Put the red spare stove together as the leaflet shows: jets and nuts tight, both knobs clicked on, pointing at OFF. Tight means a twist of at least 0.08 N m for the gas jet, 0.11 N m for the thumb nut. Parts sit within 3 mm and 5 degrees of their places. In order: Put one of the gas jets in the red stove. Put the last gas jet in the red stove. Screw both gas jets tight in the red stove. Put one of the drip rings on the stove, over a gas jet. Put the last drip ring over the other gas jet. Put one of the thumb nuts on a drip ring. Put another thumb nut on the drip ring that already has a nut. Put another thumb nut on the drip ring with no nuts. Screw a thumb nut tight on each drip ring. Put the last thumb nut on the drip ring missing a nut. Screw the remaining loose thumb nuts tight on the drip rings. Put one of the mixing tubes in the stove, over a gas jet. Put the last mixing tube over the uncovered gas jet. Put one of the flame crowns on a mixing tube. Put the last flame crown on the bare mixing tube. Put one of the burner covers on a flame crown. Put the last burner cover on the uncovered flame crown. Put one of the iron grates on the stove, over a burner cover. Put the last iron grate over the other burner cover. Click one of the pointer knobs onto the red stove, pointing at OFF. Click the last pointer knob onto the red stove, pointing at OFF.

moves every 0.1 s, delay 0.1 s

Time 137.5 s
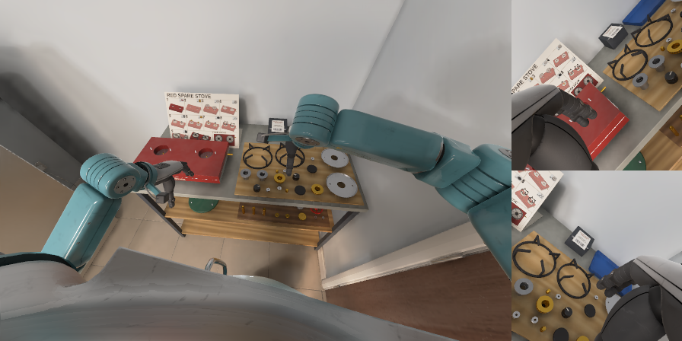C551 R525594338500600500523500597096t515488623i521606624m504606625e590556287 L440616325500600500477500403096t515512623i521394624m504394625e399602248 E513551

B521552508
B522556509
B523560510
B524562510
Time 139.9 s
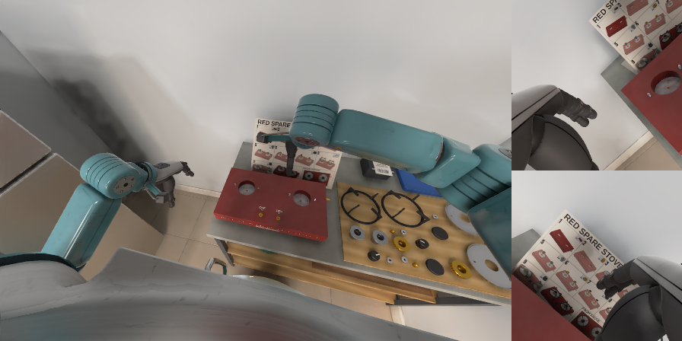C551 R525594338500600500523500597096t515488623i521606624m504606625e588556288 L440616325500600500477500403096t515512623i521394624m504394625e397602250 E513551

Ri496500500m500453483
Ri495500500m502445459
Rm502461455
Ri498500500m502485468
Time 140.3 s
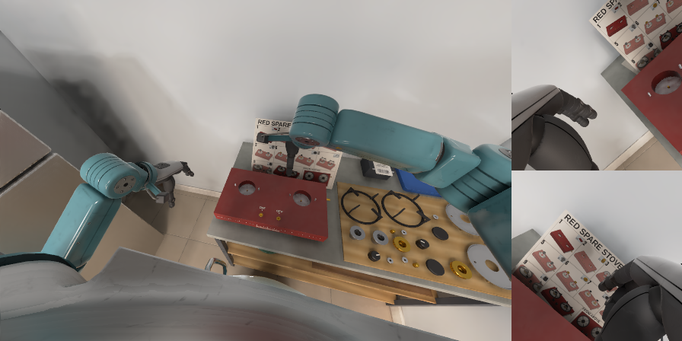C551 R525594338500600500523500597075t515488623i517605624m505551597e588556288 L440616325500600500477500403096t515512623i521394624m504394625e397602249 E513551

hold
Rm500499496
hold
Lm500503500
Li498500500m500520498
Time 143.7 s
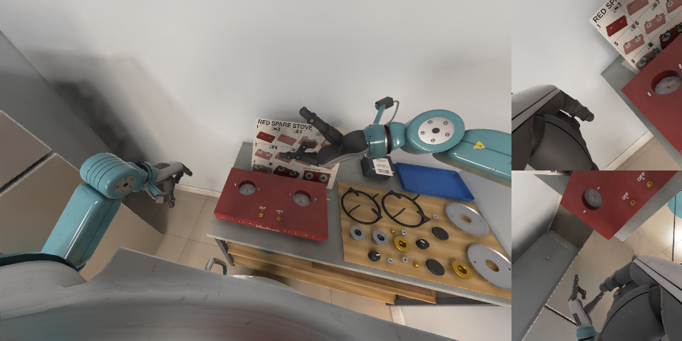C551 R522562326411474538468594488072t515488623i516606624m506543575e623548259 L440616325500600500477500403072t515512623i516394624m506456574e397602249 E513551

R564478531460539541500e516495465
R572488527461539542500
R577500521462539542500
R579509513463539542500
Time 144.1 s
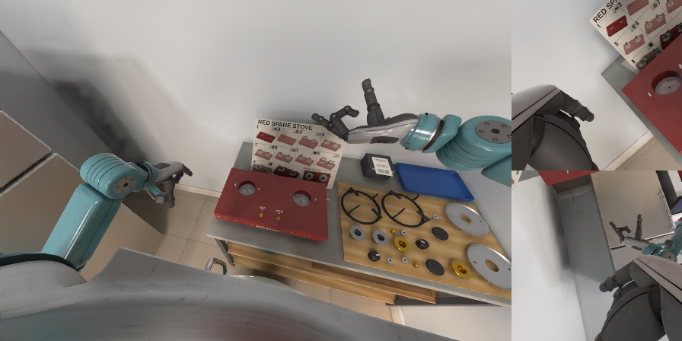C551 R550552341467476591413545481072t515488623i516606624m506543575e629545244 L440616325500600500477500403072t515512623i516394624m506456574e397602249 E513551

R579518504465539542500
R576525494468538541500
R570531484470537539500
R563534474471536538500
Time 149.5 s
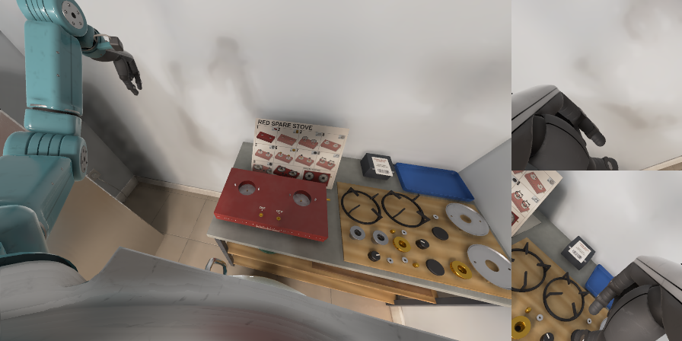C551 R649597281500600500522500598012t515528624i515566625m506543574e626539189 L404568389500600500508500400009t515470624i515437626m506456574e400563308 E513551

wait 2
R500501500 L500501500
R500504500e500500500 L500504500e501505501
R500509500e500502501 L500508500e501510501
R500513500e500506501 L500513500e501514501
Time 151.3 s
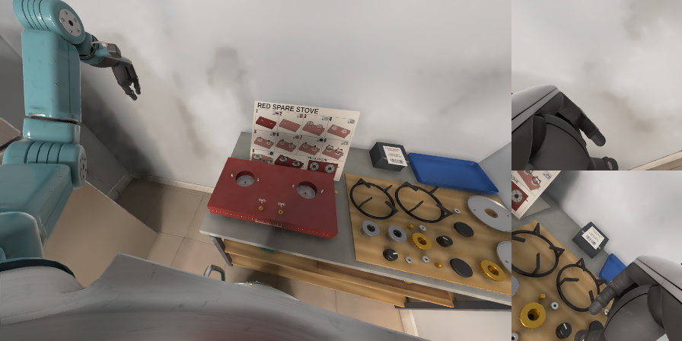C551 R648599277500600500522500598012t515528624i515566625m506543574e625530187 L403570385500600500508500400009t515470624i515437626m506456574e399566305 E513551

R500521500e499516503 L500521500e499522502
R500519500e499516502 L500520500e499521503
R500520500e499516502 L500520500e499521503
R500521500e499515503 L500521500e499522502
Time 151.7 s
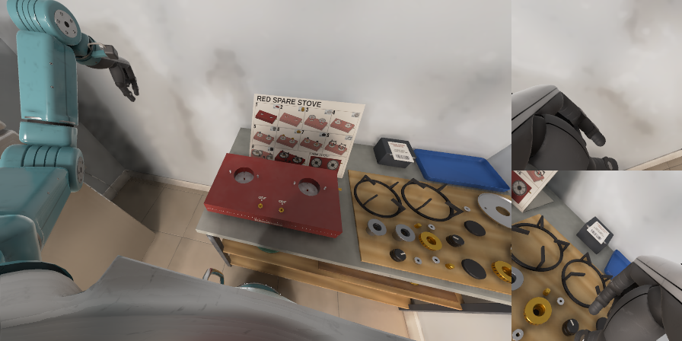C551 R647599275500600500522500598012t515528624i515566625m506543574e624528185 L402570383500600500508500400009t515470624i515437626m506456574e398567303 E513551

R500522500e499515504 L500521500e499522502
R500520500e499515503 L500521500e499522502
R500519500499500500500e499515503 L500520500e499521503
R500519500e499515503 L500519500499500500500e498521503
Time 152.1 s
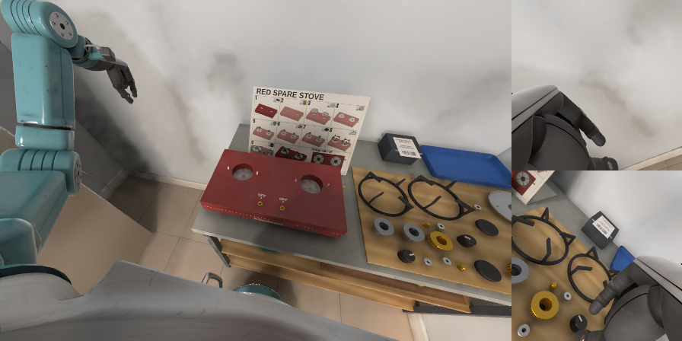C551 R647600272500600500522500598012t515528624i515566625m506543574e623526184 L402570380500600500508500400009t515470624i515437626m506456574e397568302 E513551

R500521500e498516503 L500520500e498522504
R500522500e498517503 L500522500e498525503
R500523500e498517503 L500524500e498526502
R500522500e498516503 L500522500e498525502
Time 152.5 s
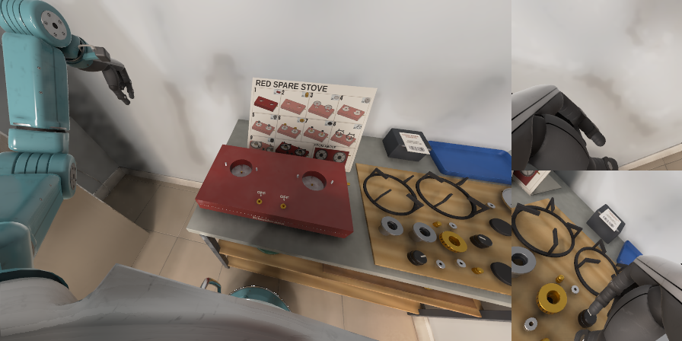C551 R646599269500600499522501598012t515528624i515566625m506543574e622523182 L401570377500600499508499400009t515470624i515437626m506456574e396568300 E513551

R500522500e498516504 L500522500e498524502
R500521500e498515503 L500520500e498524503
R500521500e498516503 L500521500e498524503
R500521500e497516503 L500521500e498524502
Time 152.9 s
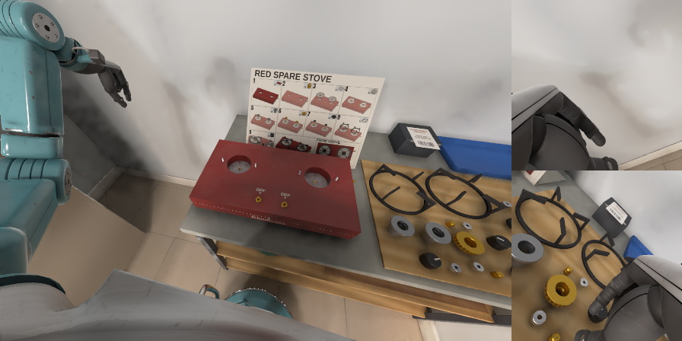C551 R645599266500600499522501598012t515528624i515566625m506543574e620521180 L400570374500600499508499400009t515470624i515437626m506456574e394569297 E513551

R500520500e497515503 L500519500e497523502
R500516500501500500500e496515502 L499515499e497521504
R500511500e496512500 L499510499501500500500e498516503
R500506499e497506500 L500506499e498509501
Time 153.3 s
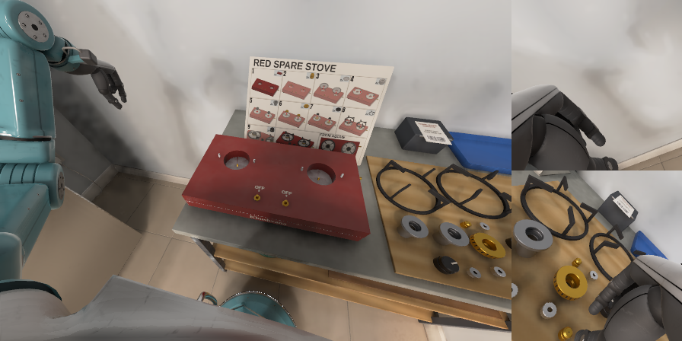C551 R644597262500600500522500598012t515528624i515566625m506543574e618518177 L399568369500600500508500400009t515470624i515437626m506456574e392569294 E513551

hold
hold
hold
hold
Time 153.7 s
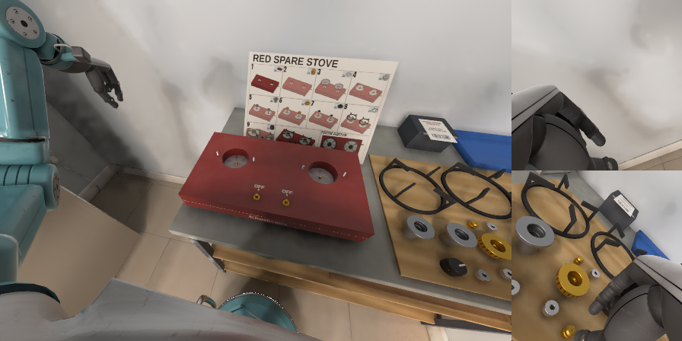C551 R644596260500600500522500598012t515528624i515566625m506543574e617517176 L399567368500600500508501400009t515470624i515437626m506456574e391569294 E513551

hold
hold
E490498
L500500500 E465495
E432490
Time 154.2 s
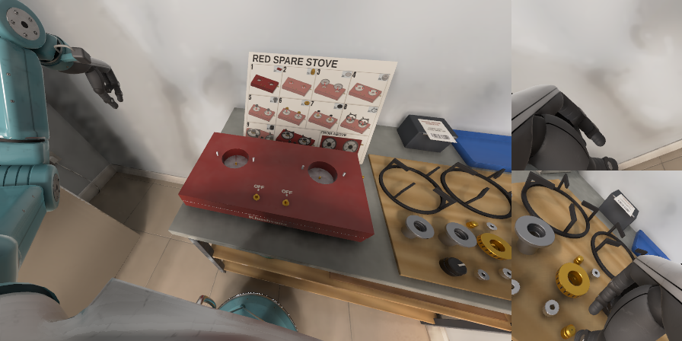C551 R644596261500600500521500598012t515528624i515566625m506543574e618517177 L398567367500600500509500400009t515470624i515437626m506456574e391569293 E513551

E404485
E391483
E398484
E424488
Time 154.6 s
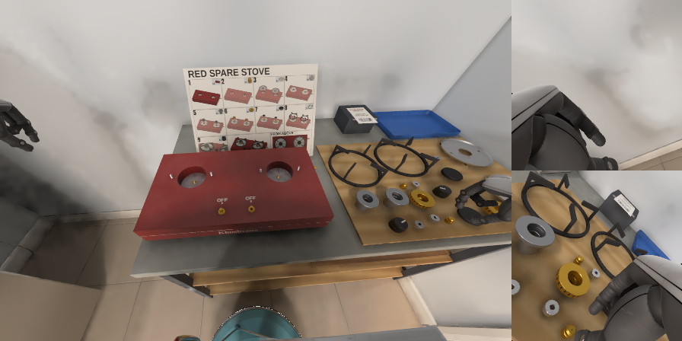C548 R625597309500600500486500599012t515528624i515566625m506543574e629518221 L357568323500600500542500409009t515470624i515437626m506456574e376570251 E492548

hold
hold
hold
hold
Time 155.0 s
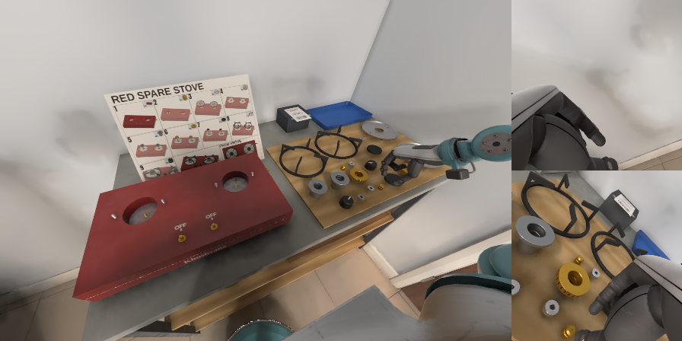C546 R601598338500600500461500592012t515528624i515566625m506543574e628519254 L338569284500600500564500423009t515470624i515437626m506456574e376570219 E478546

hold
hold
hold
R499510500
R499520500
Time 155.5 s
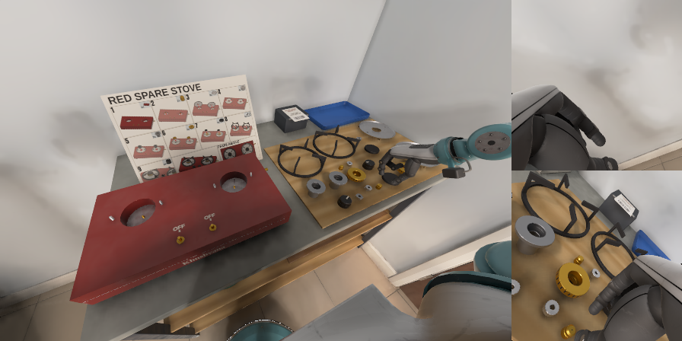C546 R600598339500600500460500592012t515528624i515566625m506543574e628519255 L338569283500600500565500424009t515470624i515437626m506456574e376570218 E477546

R500525500
R500523500
R500516500
R500509500
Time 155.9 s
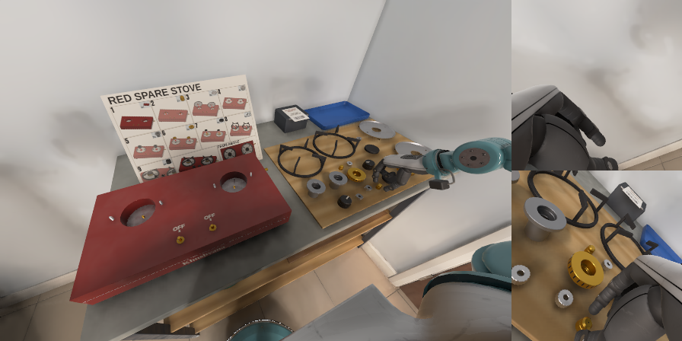C546 R600608339500600500460500592012t515528624i515566625m506543574e628521259 L338569283500600500565500424009t515470624i515437626m506456574e376570218 E477546

R500504500
hold
R500500500
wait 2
Rt500504500i500495500
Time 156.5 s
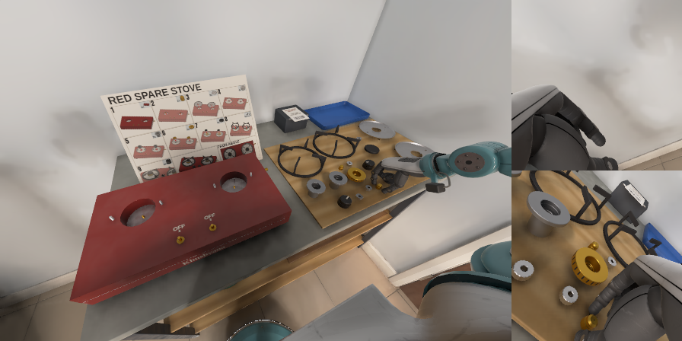C546 R600609339500600500460500592012t515528624i515566625m506543574e628521261 L338569283500600500565500424009t515470624i515437626m506456574e376570218 E477546

hold
Rt500504500i500495500
Rt500503500i501495500
Rt500503500i501495500
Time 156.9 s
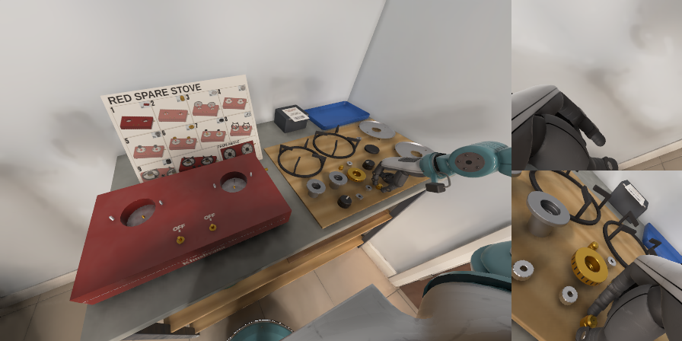C546 R600609339500600500460500592006t515532624i516561626m506543574e628521261 L338569283500600500565500424009t515470624i515437626m506456574e376570218 E477546

Rt500503500i500496500
Rt500501500i500497499
Rt500505498i501493497m500500498
Rt500507498i501492497m500500497
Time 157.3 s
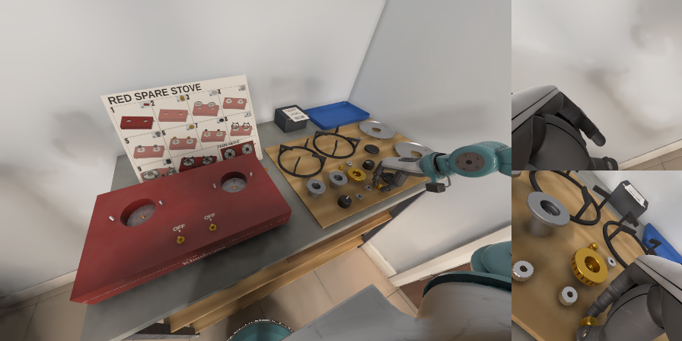C546 R600609339500600500460500592004t515532625i516559626m506543574e628521261 L338569283500600500565500424009t515470624i515437626m506456574e376570218 E477546

Rt500509498i501492498m500500497
R500497500t501509498i501493498m500500497
R499492500t501506499i501495499m500500497
R495485500t501503499i501497499m500500497
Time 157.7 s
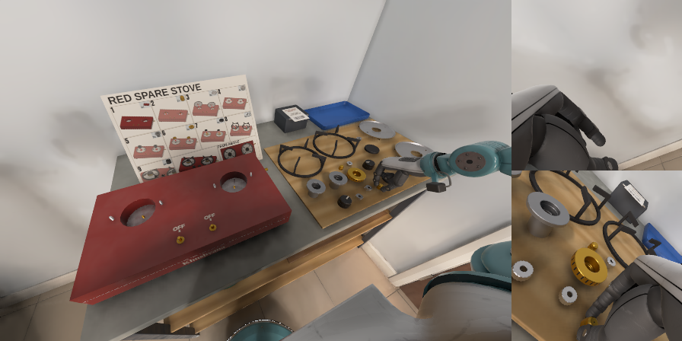C546 R600609339500600500460500592002t515533624i516558626m506544570e628521260 L338569283500600500565500424009t515470624i515437626m506456574e376571218 E477546

R489479500500499500500m500500497
R478477499500496500500i500496499
R467476499500494500500
R457478498500493500500
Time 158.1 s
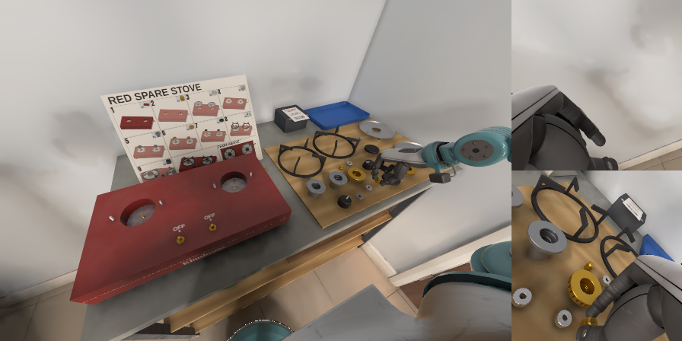C546 R593600339500600500457500590003t515533624i516558626m506544567e627518258 L338569283500600500565500424009t515470624i515437626m506456574e376570218 E477546

R450481498500492500500
R446484497500491500500
R445486496500491501500t501505498i501495498e501516521
R445488496500491501500t501506498i501494498
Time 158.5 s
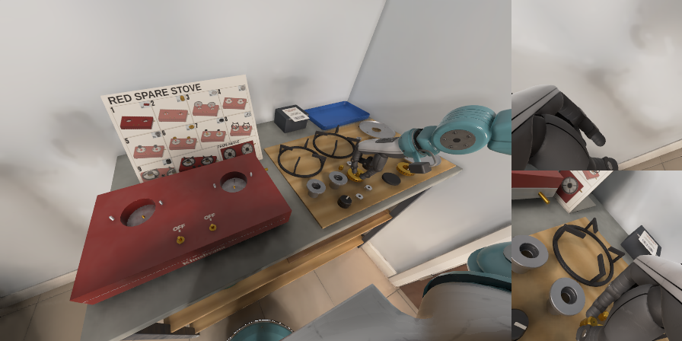C546 R572592338501600500447500585003t515533624i516558626m506544567e626518263 L338569283500600500565500424009t515470624i515437626m506456574e376570218 E477546

R444489496500491500500t500507498i501494498m500501499
R444491495499490500500t500508498i501493498m500501498
R444492494500490501500m500500497
R444493493500490501500t501506499i501494498m500500497
